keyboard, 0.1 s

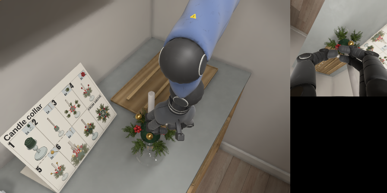R 66 636 459, -10 95 29, -99 -8 -7, 2, tips 0 -14 159, 15 9 159, -15 12 160. Base. Camera 898, 0 73 68, 100 0 0

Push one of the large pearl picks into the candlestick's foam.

> a19 r3 s2 x1
